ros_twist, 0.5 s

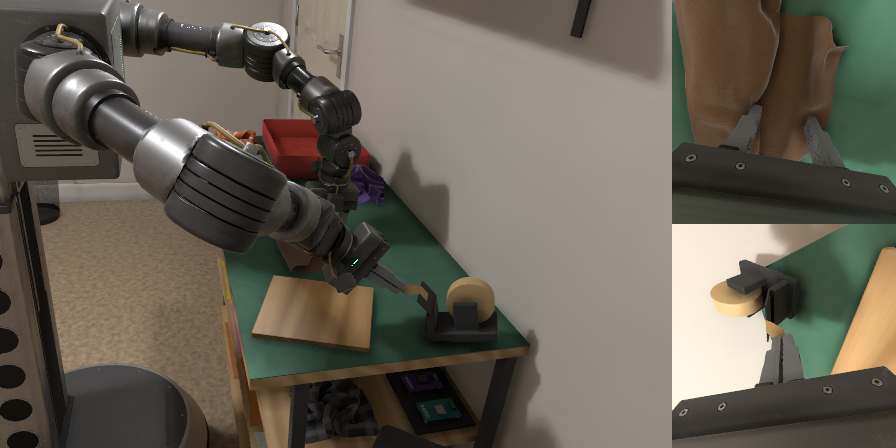R 580 -362 86, 81 -2 -59, -59 3 -81, 2. L 545 -38 15, -7 0 -100, 100 -3 -7, 55. Base. Camera 212 -1134 608, 28 85 -44, 96 -27 8

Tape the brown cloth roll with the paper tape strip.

right_twist: {linear: {x: -0.025, y: 0.039, z: 0.019}, angular: {x: -0.01, y: 0.08, z: -0.01}}
right_gripper: {position: 0.000}
left_twist: {linear: {x: 0.000, y: 0.000, z: 0.000}, angular: {x: 0.00, y: 0.00, z: 0.00}}
left_gripper: {position: 0.055}
cmd_vel: {linear: {x: 0.000, y: 0.000}, angular: {z: 0.000}}
